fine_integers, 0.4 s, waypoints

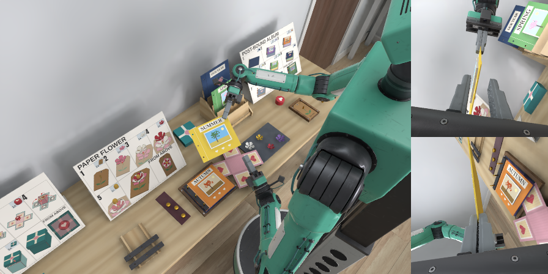R 540 -70 1051, -25 88 -41, 28 -34 -90, 1. L 371 8 970, 85 -36 40, 28 -34 -90, 26. Base. Camera 112 671 2068, 34 -48 -81, -80 -60 1
53967,-7032,105093,-19436,-4522,651,81,37123,807,96971,-8907,10777,-18862,2582,0,0,0

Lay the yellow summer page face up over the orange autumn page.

53842,-6940,104947,-19394,-4428,667,6,43901,-2349,100173,-8925,10846,-18872,2582,-8,-10,-1
